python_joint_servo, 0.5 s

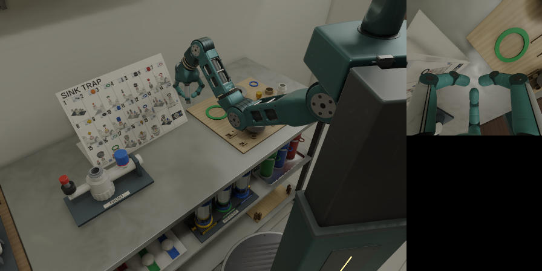R joints -34 46 90 12 -98 167, 513 325 120, -1 -1 -100, -60 -80 2, 19, tips 0 -18 136, 15 9 136, -16 9 137. Torso joints 566. Base. Camera -426 358 783, 73 -7 -68, -11 -99 -2
arm.servo_j([-0.601, 0.803, 1.566, 0.209, -1.709, 2.922])
arm.gripper.move(0.019)
arm.move_thumb(0.000, -0.018, 0.136)
arm.move_index(0.015, 0.009, 0.136)
arm.move_middle(-0.016, 0.009, 0.137)
torso.move(0.566)
base.move(0.000, 0.000, 0.000)

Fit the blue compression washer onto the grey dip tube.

arm.servo_j([-0.381, 0.776, 1.490, 0.191, -1.597, 2.919])
arm.move_index(0.015, 0.009, 0.137)
